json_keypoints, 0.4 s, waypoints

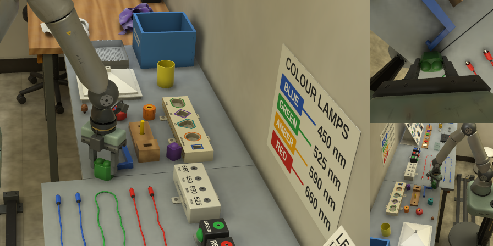R 410 -32 32, 0 0 -100, 80 -61 0, 51. Base. Camera 257 -1394 1002, 22 83 -52, 97 -22 6
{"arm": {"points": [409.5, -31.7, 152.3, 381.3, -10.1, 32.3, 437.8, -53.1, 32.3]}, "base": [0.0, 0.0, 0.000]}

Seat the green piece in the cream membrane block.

{"arm": {"points": [409.5, -31.1, 163.3, 385.6, -12.3, 43.3, 433.5, -49.9, 43.3]}, "base": [0.0, -0.5, 0.000]}
